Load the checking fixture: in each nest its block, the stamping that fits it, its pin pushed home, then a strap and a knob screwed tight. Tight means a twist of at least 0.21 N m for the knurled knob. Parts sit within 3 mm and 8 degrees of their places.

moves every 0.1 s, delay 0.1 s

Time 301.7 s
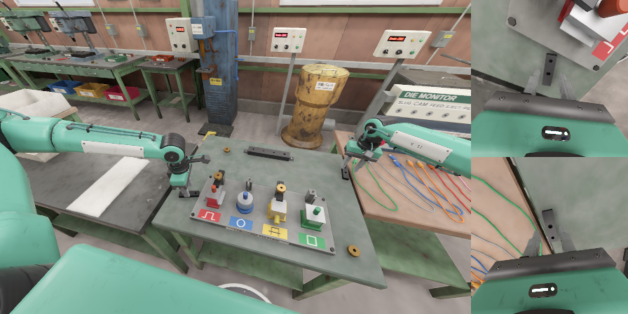C544 R626627368500600500408500540039e642553277 L452626339500600500506500400040e368541314

hold
L500499499
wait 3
R499499499
hold
R499499500
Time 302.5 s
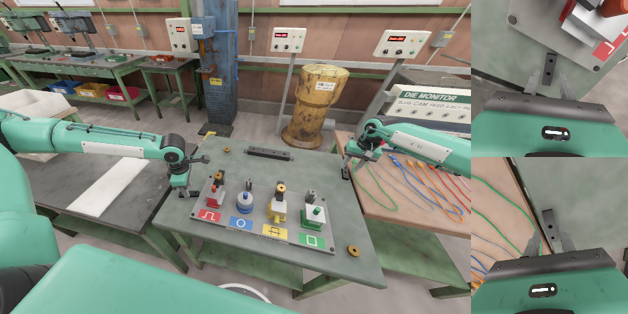C544 R626627368500600500408500540039e641553277 L452626339500600501506501400040e368541314

hold
hold
hold
R499503498500499500500 L499504499
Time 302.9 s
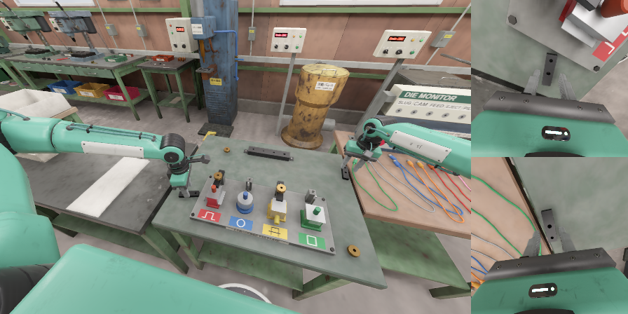C544 R626627368500600500408500540039e641553277 L452626339500600501506501400040e368541314

R499508498 L499509500
R499513499500499499500 L499513500
R499515500 L500514500499500500500
R499512499500499500500 L500512500
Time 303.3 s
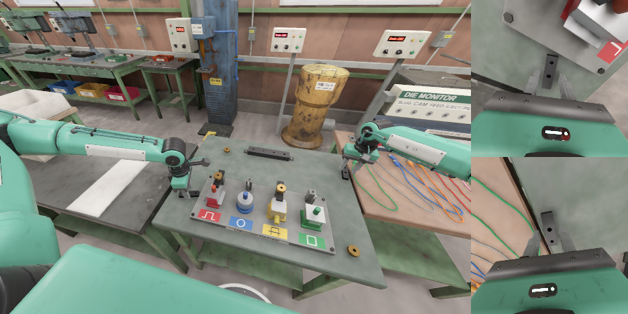C544 R626632368501600500408501538039e641555278 L452631339500600500506500400040e368543315

R499508498 L500508499
hold
R500500499
R500499499500500500460 L500499499501500500460
